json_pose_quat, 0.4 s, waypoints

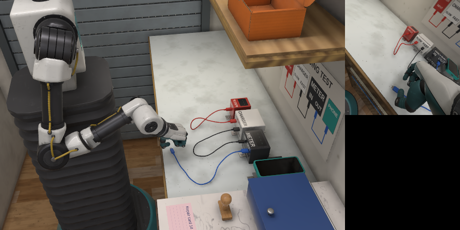R 326 -223 35, -2 12 -99, 98 21 0, 14, tips 17 27 106, 17 67 108, 6 43 74, -10 41 66, -22 39 59. Base. Camera 136 -1095 907, 17 76 -63, 97 -24 -4
{"arm": {"position": [0.326, -0.223, 0.035], "rotation": [0.045, -0.627, -0.777, -0.040], "gripper": 0.014, "thumb": [0.017, 0.027, 0.106], "index": [0.017, 0.067, 0.108], "middle": [0.006, 0.043, 0.074], "ring": [-0.010, 0.041, 0.066], "little": [-0.022, 0.039, 0.059]}, "base": [0.000, 0.000, 0.000]}

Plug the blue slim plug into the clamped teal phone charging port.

{"arm": {"position": [0.325, -0.221, 0.018], "rotation": [0.048, -0.623, -0.780, -0.040], "gripper": 0.015, "index": [0.017, 0.067, 0.107], "middle": [0.006, 0.043, 0.073], "ring": [-0.010, 0.041, 0.065], "little": [-0.021, 0.039, 0.059]}}
